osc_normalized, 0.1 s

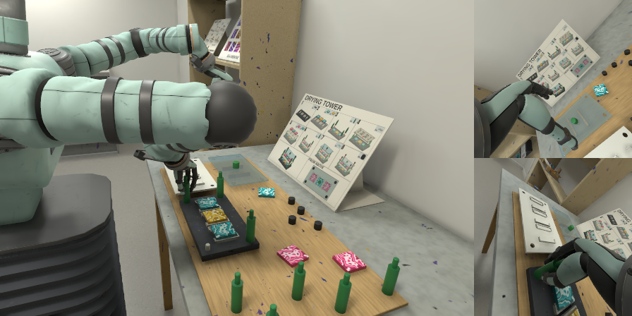R 378 13 63, 0 3 -100, 73 68 2, 13, tips 12 25 105, 21 50 106, 5 51 105. L 524 122 272, 0 0 -100, -100 0 0, 81, tips 13 10 103, 18 -89 104, 3 -90 105. Base. Camera 228 -714 450, 35 86 -37, 93 -37 3

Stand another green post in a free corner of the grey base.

[0.000, -0.002, 0.003, 0.000, 0.000, 0.000, 0.65, 0.000, -0.014, 0.004, 0.002, 0.011, 0.003, 0.000, 0.007, 0.003, 0.000, 0.000, 0.000, 0.000, 0.000, 0.000, -1.00, 0.000, 0.000, 0.000, 0.000, 0.000, 0.000, 0.000, 0.000, 0.000, 0.000, 0.000, 0.000]
